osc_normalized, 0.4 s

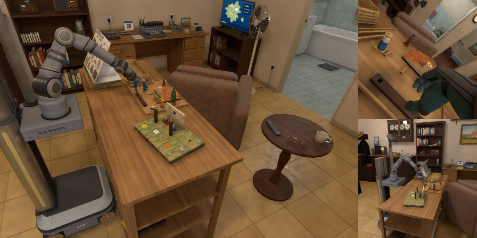R 557 56 75, 0 0 -100, 100 0 0, 29, tips 12 18 105, 18 61 106, 3 60 105. Base. Camera 192 -1170 752, 39 72 -58, 89 -45 4

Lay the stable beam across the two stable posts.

[0.001, 0.000, -0.180, 0.000, 0.000, 0.000, 0.27, 0.000, 0.000, 0.000, 0.000, 0.000, 0.000, 0.000, 0.000, 0.000, 0.000, 0.000, 0.000]
